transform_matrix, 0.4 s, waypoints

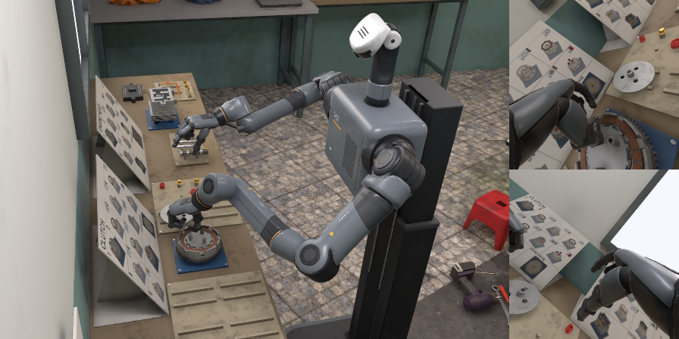R 519 -356 186, 58 12 -80, 79 17 59, 50, tips 17 0 125, 27 89 125, 6 44 75, -13 40 66. L 568 -80 70, 5 -1 -100, -85 53 -4, 13, tips 17 -26 108, 26 -67 110, 6 -44 75, -13 -40 67. Base. Camera 731 1221 1154, -23 -80 -55, -97 25 4
right matrix: -0.212 0.786 0.581 0.519 0.977 0.173 0.123 -0.356 -0.004 0.594 -0.804 0.186; gripper: 0.050; thumb: 0.017 0.000 0.125; index: 0.027 0.089 0.125; middle: 0.006 0.044 0.075; ring: -0.013 0.040 0.066
left matrix: -0.532 -0.845 0.049 0.568 -0.846 0.533 -0.007 -0.080 -0.020 -0.045 -0.999 0.070; gripper: 0.013; thumb: 0.017 -0.026 0.108; index: 0.026 -0.067 0.110; middle: 0.006 -0.044 0.075; ring: -0.013 -0.040 0.067
base: 0.000 0.000 0.000

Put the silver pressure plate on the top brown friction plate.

right matrix: -0.374 0.864 0.338 0.538 0.927 0.358 0.110 -0.306 -0.026 0.355 -0.935 0.143; gripper: 0.031; thumb: 0.017 0.012 0.124; index: 0.026 0.071 0.125; ring: -0.013 0.040 0.067
left matrix: -0.532 -0.845 0.047 0.566 -0.846 0.532 -0.006 -0.054 -0.020 -0.043 -0.999 0.104; gripper: 0.012; index: 0.026 -0.067 0.109; ring: -0.013 -0.040 0.066
base: 0.000 0.000 -0.001
